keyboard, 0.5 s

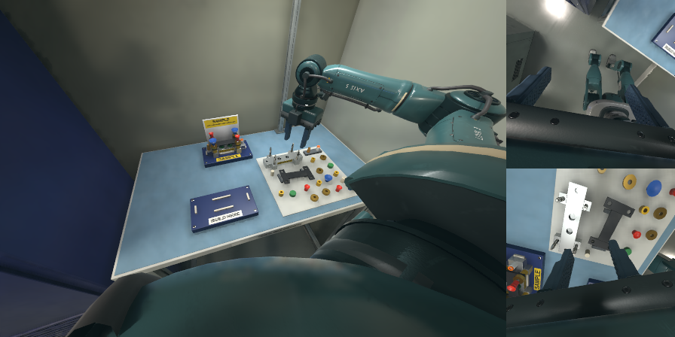R 141 337 464, -1 100 1, 72 1 -69, 52. L -332 141 20, 0 100 0, 82 0 57, 110. Base. Head -34 46. Camera 477, 0 71 70, 100 0 0

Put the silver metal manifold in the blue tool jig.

R> a17 f49 w37 e25
